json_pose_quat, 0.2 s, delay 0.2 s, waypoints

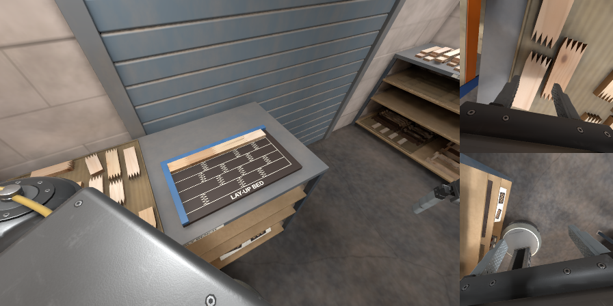R 505 -330 231, 0 0 -100, 0 -100 0, 110. L -48 811 80, 1 2 -100, 89 -46 0, 58. Base. Head 29 49. Camera 119 38 647, 58 32 -75, 48 -88 0
{"right": {"position": [0.505, -0.330, 0.231], "rotation": [0.000, 1.000, 0.000, 0.000], "gripper": 0.110}, "left": {"position": [-0.048, 0.811, 0.080], "rotation": [0.007, -0.854, -0.520, -0.010], "gripper": 0.058}, "base": [0.000, 0.000, 0.000], "head": [0.502, 0.847]}

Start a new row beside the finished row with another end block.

{"left": {"position": [-0.063, 0.804, 0.081], "rotation": [0.002, -0.880, -0.475, -0.001]}, "base": [0.000, 0.000, 0.001]}
